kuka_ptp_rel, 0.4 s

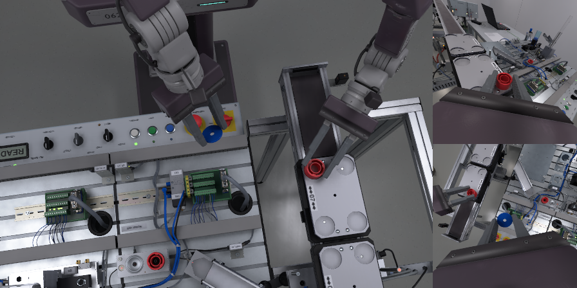R joints -32 19 113 0 23 -1, 436 49 325, 35 22 -91, 54 -84 1, 39. L joints 42 65 105 93 64 11, 503 267 184, 69 -59 -42, -65 -76 0, 39. Torso joints 771. Camera 680 29 1114, -26 3 -96, 14 99 0

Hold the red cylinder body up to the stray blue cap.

R: PTP_REL {A1 -0.05, A2 0.13, A3 -0.19, A4 -0.09, A5 0.09, A6 0.12}
R: GRIP(29.0)
L: PTP_REL {A1 0.68, A2 -0.80, A3 -5.92, A4 -3.94, A5 0.00, A6 7.50}
L: GRIP(28.8)
